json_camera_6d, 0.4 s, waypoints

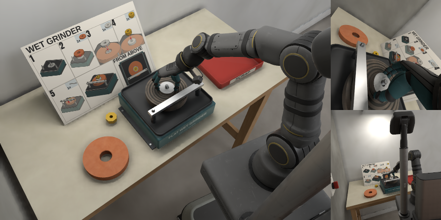R 5 -78 980, -2 58 81, -99 -12 6, 45, tips 13 10 105, 21 68 105, 5 68 105. Base. Camera 881, 2 -58 -81
{"arm": {"position": [0.005, -0.078, 0.980], "rotation": [-0.128, 0.804, -0.580, -0.992, -0.115, 0.059], "gripper": 0.045, "thumb": [0.013, 0.010, 0.105], "index": [0.021, 0.068, 0.105], "middle": [0.005, 0.068, 0.105]}, "base": [0.000, 0.000, 0.000]}

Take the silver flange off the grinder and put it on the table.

{"arm": {"position": [0.005, -0.088, 0.967], "rotation": [-0.127, 0.804, -0.580, -0.992, -0.115, 0.058], "gripper": 0.032, "thumb": [0.013, 0.016, 0.105], "index": [0.019, 0.064, 0.105], "middle": [0.006, 0.063, 0.105]}, "base": [0.000, 0.000, 0.000]}
